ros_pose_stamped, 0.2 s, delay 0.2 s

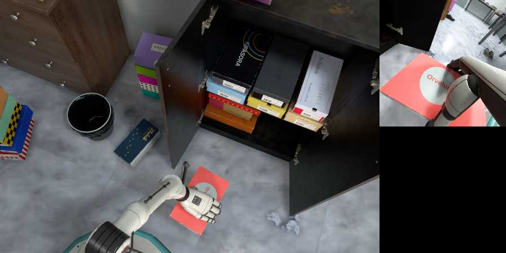R 533 -229 340, 15 3 -99, -14 -99 -5, 136, tips 21 -26 168, 30 157 171, 6 153 177, -17 152 171, -39 159 137. Base. Camera 254 -265 1871, 36 13 -92, 34 -94 0
pose: {position: {x: 0.5326, y: -0.2292, z: 0.3395}, orientation: {x: -0.994, y: 0.070, z: -0.075, w: 0.022}}
gripper: {position: 0.1363}
thumb: {thumb_x: 0.0212, thumb_y: -0.0256, thumb_z: 0.1682}
index: {index_x: 0.0299, index_y: 0.1571, index_z: 0.1707}
middle: {middle_x: 0.0057, middle_y: 0.1530, middle_z: 0.1767}
ring: {ring_x: -0.0174, ring_y: 0.1517, ring_z: 0.1713}
little: {little_x: -0.0395, little_y: 0.1594, little_z: 0.1369}
base: {forward: 0.0000, left: 0.0000, turn_left: 0.000}

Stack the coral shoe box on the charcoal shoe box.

pose: {position: {x: 0.5239, y: -0.1742, z: 0.4288}, orientation: {x: -0.997, y: 0.027, z: -0.070, w: 0.028}}
thumb: {thumb_x: 0.0182, thumb_y: -0.0146, thumb_z: 0.1712}
index: {index_x: 0.0287, index_y: 0.1421, index_z: 0.1756}
middle: {middle_x: 0.0071, middle_y: 0.1389, middle_z: 0.1784}
ring: {ring_x: -0.0165, ring_y: 0.1433, ring_z: 0.1733}
